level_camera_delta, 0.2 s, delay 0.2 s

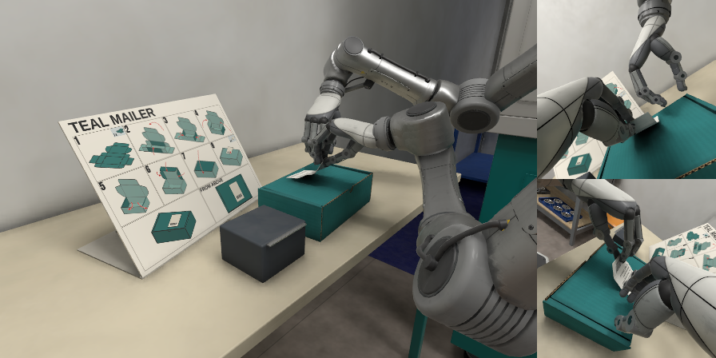R 146 246 844, 5 100 -4, -62 0 -78, 32, tips 15 27 134, 25 75 136, 7 74 136, -11 75 131. L 127 236 735, -45 82 36, 64 58 -51, 0, tips 18 -46 134, 24 -58 135, 6 -59 135, -12 -57 130. Base. Camera 372, 0 36 93, 100 1 0

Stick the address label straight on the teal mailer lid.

R497503496500500500499t500500500i500500499m500500500r500500500 L513522489500500500500t495491496i499506498m500504499r500500500
